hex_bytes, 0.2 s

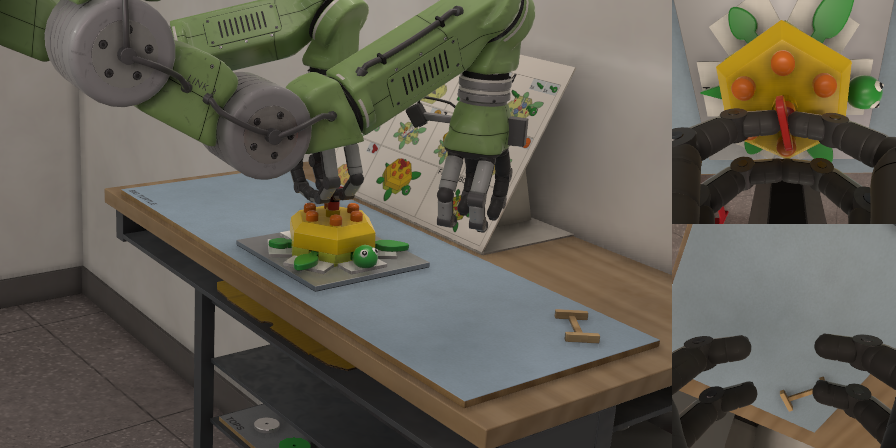R 181 393 1211, 0 100 0, 38 0 92, 40, tips 19 -28 131, 18 28 131, -18 28 131, -18 -28 131. L 4 431 1399, 0 100 1, 54 1 -84, 1, tips 18 8 131, 18 -9 131, -18 -6 129, -18 4 129. Base. Camera 522, 2 31 95, 100 -5 0

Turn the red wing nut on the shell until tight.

800800800800800800AF18008008008008008008008008008008008008067BA7FE7FD806C0CFFF800800800800800800800800800800800800800800800
